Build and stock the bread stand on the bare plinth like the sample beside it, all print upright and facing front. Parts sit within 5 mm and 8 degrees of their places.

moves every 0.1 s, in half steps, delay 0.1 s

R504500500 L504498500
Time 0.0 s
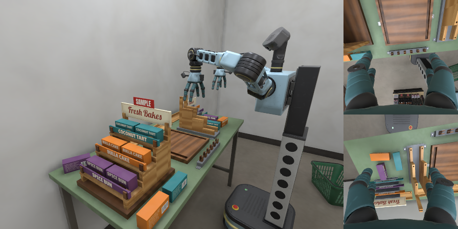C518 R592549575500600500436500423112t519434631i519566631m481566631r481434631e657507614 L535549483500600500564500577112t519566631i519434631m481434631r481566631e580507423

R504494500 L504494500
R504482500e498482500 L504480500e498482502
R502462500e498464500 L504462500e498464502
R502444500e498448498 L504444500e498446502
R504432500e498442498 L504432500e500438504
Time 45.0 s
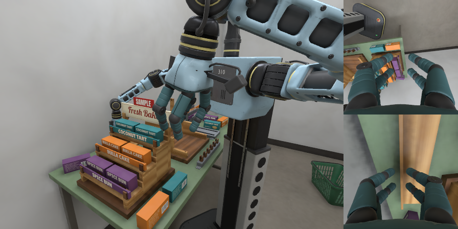C518 R416623506500600500578500437022t519481631i519519631m481519631r481481631e479530525 L508530329482597516434500425030t519523631i519477631m481477631r481523631e589506313

R504546498t500503500i500497500m500497500r500503500
R502530500t500506498i500488496m500489496r500511496
R502514500t500500501i500502501m500502501r500498501
Rt500504499i500492498m500493498r500508498
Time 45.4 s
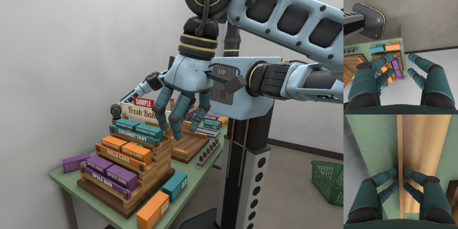C518 R416630506500600500578500437011t519485630i519513630m481513630r481487630e478532522 L508530329482597516434500425030t519523631i519477631m481477631r481523631e589506313

Rt500501502i500504502m500505502r500495502
Rt500502501
Rt500498501i500502501m500503501r500497501
Rt500508496i500485494m500486494r500515494
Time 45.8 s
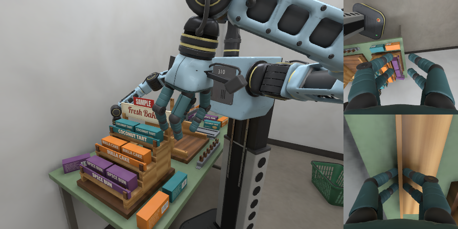C518 R416631506500600500577501437008t519488631i519512630m481513630r481487630e478533522 L508530329482597516434500425030t519523631i519477631m481477631r481523631e589506313

Rt500518491i500471484m500471485r500530485
Rt500524486i500464475m500463476r500537476
Rm500467478r500533477
hold
hold
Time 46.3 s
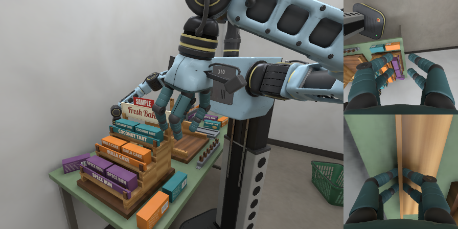C518 R416631506500600500578501437001t519491629i519508630m481509629r481491629e478533522 L508530329482597516434500425030t519523631i519477631m481477631r481523631e589506313

R502480500
R502462500
R504432500
R504408498
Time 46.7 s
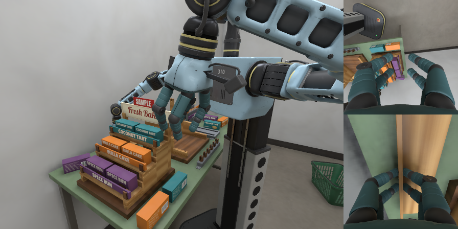C518 R416628506499600501577501437001t519491629i519508630m481509629r481491629e478532523 L508530329482597516434500425030t519523631i519477631m481477631r481523631e589506313

R504378498
R506356496
R506342494
R506336492500498498500
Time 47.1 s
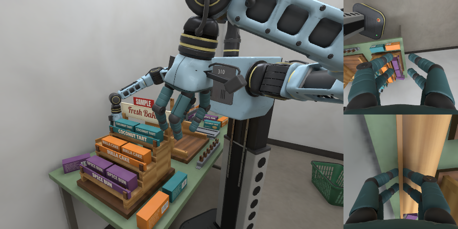C518 R416609506499600501577501437001t519491629i519508630m481509629r481491629e482524530 L508530329482597516434500425030t519523631i519477631m481477631r481523631e589506313

R506334488
R508334484
R508334480500496498500
R510334476e498466498 Le498502500
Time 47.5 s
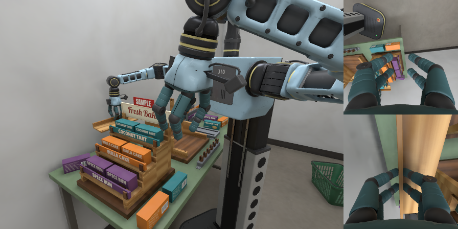C518 R417582504499600501578501438001t519491629i519508630m481509629r481491629e486518535 L508530329482597516434500425030t519523631i519477631m481477631r481523631e589506312

R512334468500496498500
R514336460500494498500
R518342448500492498500
R524348436500490498500
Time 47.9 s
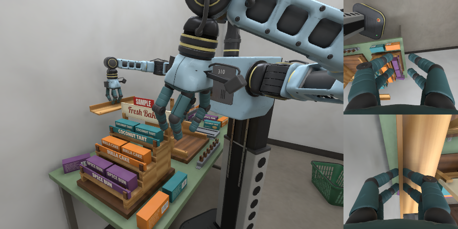C518 R418556499499600501580501439001t519491629i519508630m481509629r481491629e486513535 L508530329482597516434500425030t519523631i519477631m481477631r481523631e588506312

R534360418500484498500
R546376404500478498500t500520488m500467477e468458454
R568402394500470498500
R590428392500462496500
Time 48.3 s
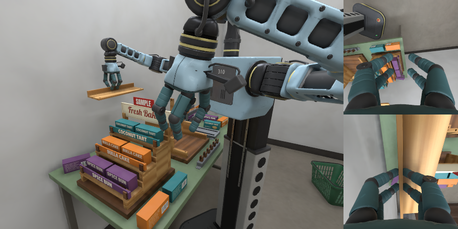C518 R423534486499600501585501447001t519491629i519508630m481509629r481491629e481508530 L508530329482597516434500425030t519523631i519477631m481477631r481523631e588506312

R614460399500454496500
R630486411500452496500
R640506421500452494500
R642518423500456494500
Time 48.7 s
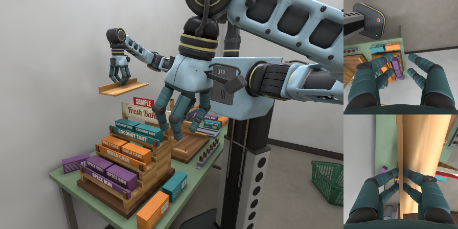C518 R441528470500600502595501468001t519491629i519508630m481509629r481491629e480505527 L508530329482597516434500425030t519523631i519477631m481477631r481523631e588507312

R628516421498466494500e492492488
R610510422498476494500
R584496432
R560484446
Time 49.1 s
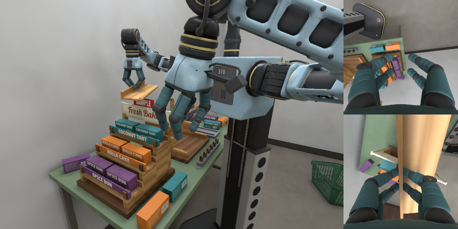C518 R460531457501600502599500486001t519491629i519508630m481509629r481491629e479504526 L508530329482597516434500425030t519523631i519477631m481477631r481523631e588506312

R536484468
hold
hold
R504496500
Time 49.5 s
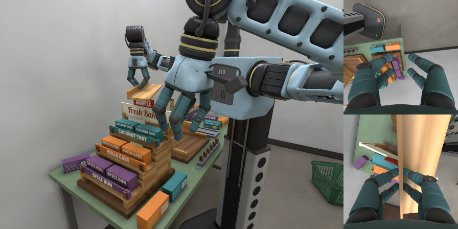C518 R466529452502600502599498488001t519491629i519508630m481509629r481491629e476502521 L508530329482597516434500425030t519523631i519477631m481477631r481523631e588506312

hold
R502498500500498500500
hold
hold
hold
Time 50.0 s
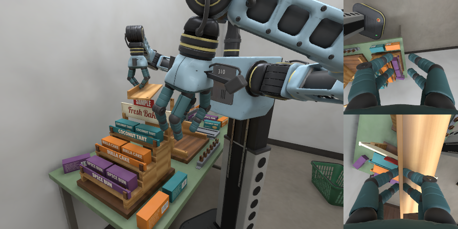C518 R466529452502600502599498488001t519491629i519508630m481509629r481491629e476502521 L508530329482597516434500425030t519523631i519477631m481477631r481523631e588506312

hold
hold
R502498504
hold
Rt500520489i500466475m500467476
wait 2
B500499498
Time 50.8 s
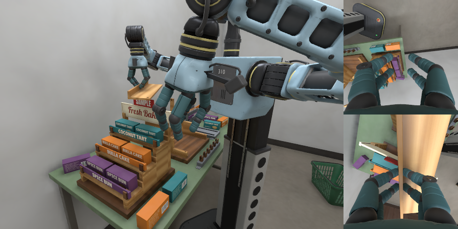C518 R466529452502600502599498489001t519491629i519508630m481509629r481491629e476502521 L508530329482597516434500425030t519523631i519477631m481477631r481523631e588506312

B499498491
R502500502 B497496482
B496494473
B495492464
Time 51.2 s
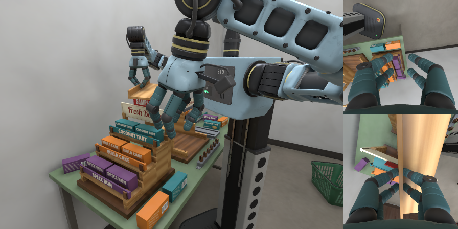C518 R467529457502600502599498485001t519491629i519508630m481509629r481491629e479502525 L504530332483597517431501428030t519523631i519477631m481477631r481523631e585506313

B494490455
B493488447
B491486440
B490485434
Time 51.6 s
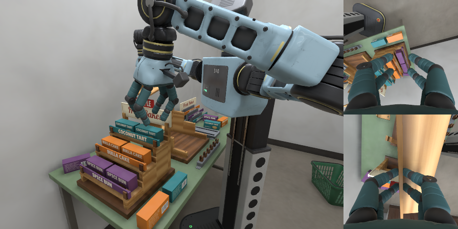C518 R471529478502600501596498471001t519491629i519508630m481509629r481491629e491502542 L490530349485597520421500438030t519523631i519477631m481477631r481523631e569506318

B490484429
B489484425
B489483422
B488483421
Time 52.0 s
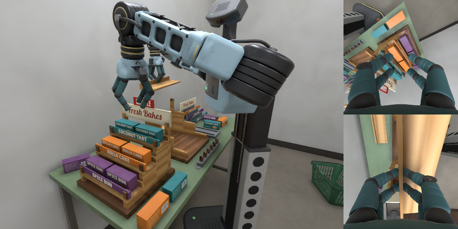C518 R483529509503600501587498451001t519491629i519508630m481509629r481491629e516502566 L473530379490597522410500457030t519523631i519477631m481477631r481523631e544506331

B488482420
Rt500519490 B488482420
B489483422
B489484425
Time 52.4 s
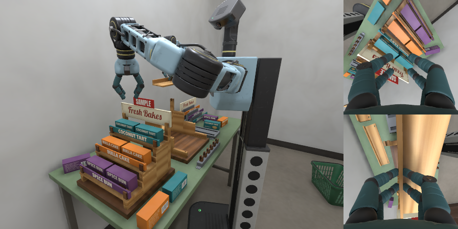C518 R504529539503600500572498431001t519491629i519508630m481509629r481491629e549502586 L463530415496597524402500480030t519523631i519477631m481477631r481523631e520506351

B490484428
B490485433
B491487439
B492488446
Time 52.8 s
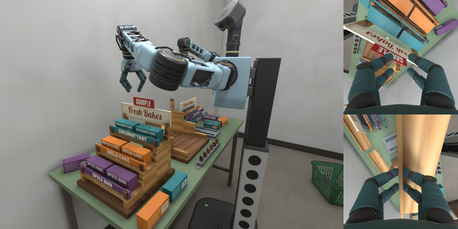C518 R527529560503600499556498417001t519491629i519508630m481509629r481491629e583502597 L461530448501597524400500502030t519523631i519477631m481477631r481523631e502506374

B494489454
B495491462
B496494471
B497496480
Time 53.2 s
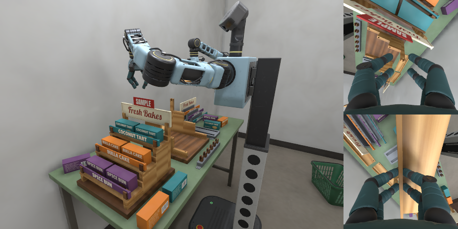C518 R544529571502600499544498410001t519491629i519508630m481509629r481491629e606502599 L464530468504597524401500515030t519523631i519477631m481477631r481523631e494506391

B499498490
hold
hold
hold
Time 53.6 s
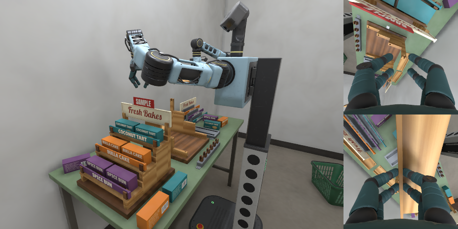C518 R548529572502600499542498409001t519491629i519508630m481509629r481491629e612502599 L465530472505597524402500518030t519523631i519477631m481477631r481523631e492506395

hold
hold
R500510488500498500500
R496526474500494500500
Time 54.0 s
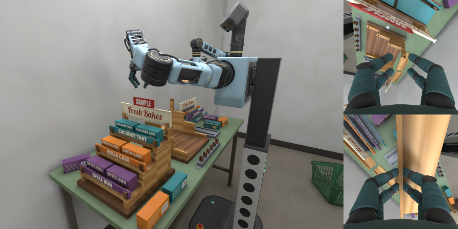C518 R547529572502600499542498409001t519491629i519508630m481509629r481491629e612502599 L464530472505597524402500517030t519523631i519477631m481477631r481523631e492506395

R490548454500490500500
R484566434498488500500
R482580412498484500500
R480590396498480500500
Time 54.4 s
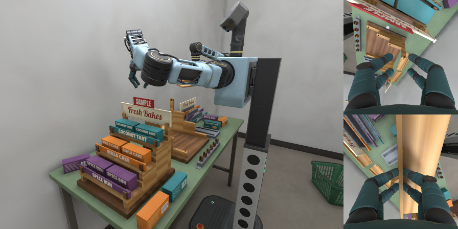C518 R545537565503600500547498412001t519491629i519508630m481509629r481491629e609503600 L464530472505597524402500517030t519523631i519477631m481477631r481523631e492506395

R481592380498478500500e420514490
R485590372496478500500
R493588368496478500500
R501592370496476500500
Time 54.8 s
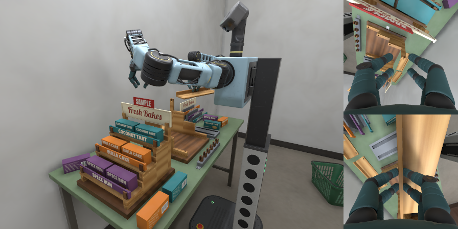C518 R542552546503600500557498418001t519491629i519508630m481509629r481491629e597506598 L464530472505597524402500517030t519523631i519477631m481477631r481523631e492506395

R507600376496476500500
R509606382496476500500
R509612388496478500500e406546452
R506616392496478500500
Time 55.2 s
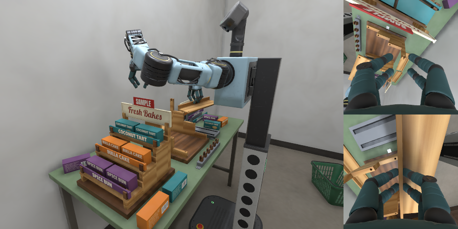C518 R542569526504600499567496426001t519491629i519508630m481509629r481491629e581511593 L464530472505597524402500517030t519523631i519477631m481477631r481523631e492506395

R496618396496478500500
R484618398496476502500
R464616406496476502500
R448616418496476502500
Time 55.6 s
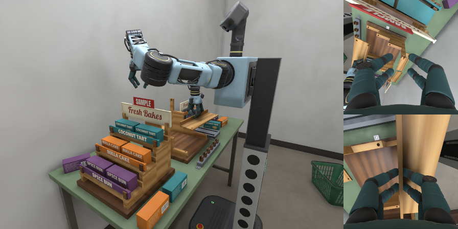C518 R540588509505600498576495435001t519491629i519508630m481509629r481491629e566520583 L464530472505597524402500517030t519523631i519477631m481477631r481523631e492506395

R442612444498480502500
R444604470498484502500t500519491i500466474m500466475
R456586492498488502500
R468566502
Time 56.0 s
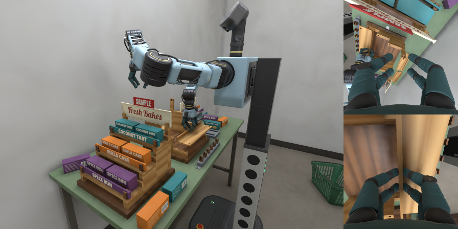C518 R531606500506600498582494444001t519490629i519508630m481509629r481491629e557531570 L464530471505597524402500517030t519523631i519477631m481477631r481523631e492506395

R482542506498496502500
hold
hold
hold
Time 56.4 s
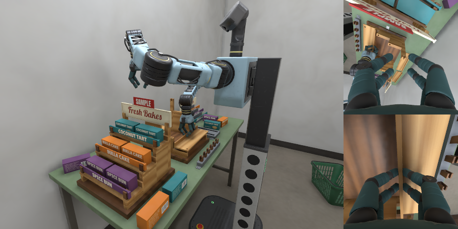C518 R528613501505600497584494446001t519490629i519508630m481509629r481491629e557535568 L464530472505597524402500517030t519523631i519477631m481477631r481523631e492506395

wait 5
R502496502
hold
hold
hold
hold
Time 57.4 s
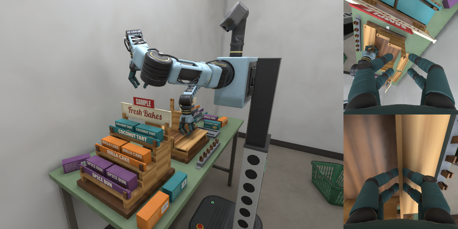C518 R527613501505600497584494446001t519490629i519508630m481509629r481491629e557535568 L464530472505597524402500517030t519523631i519477631m481477631r481523631e492506395

R502502504
R500504508500502500500
R500506510
R498508508
R498508506
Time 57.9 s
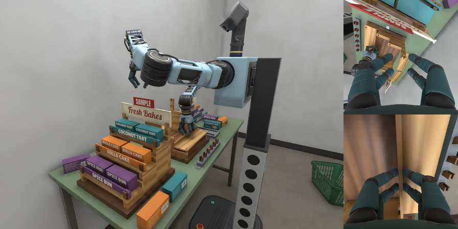C518 R527614502505600497583494445001t519490629i519508630m481509629r481491629e557535568 L464530472505597524402500517030t519523631i519477631m481477631r481523631e492506395

R496508504
R498508502
R500510502
R502510502
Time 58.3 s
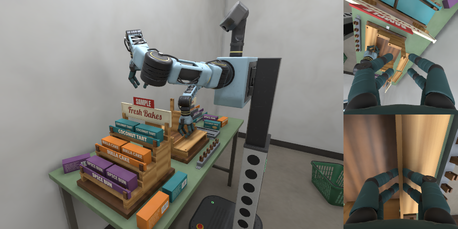C518 R526615502505600497583494445001t519490629i519508630m481509629r481491629e557536568 L464530472505597524402500517030t519523631i519477631m481477631r481523631e492506395

hold
hold
hold
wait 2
R502494500
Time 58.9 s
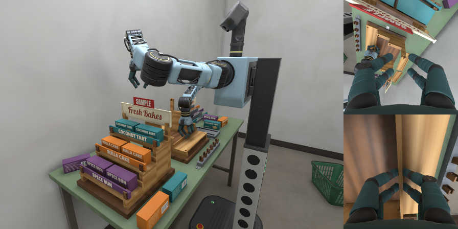C518 R526617503505600497583494445001t519490629i519508630m481509629r481491629e558536568 L464530472505597524402500517030t519523631i519477631m481477631r481523631e492506395

R504492500502502500500
R504494498
R506500498
R504504498
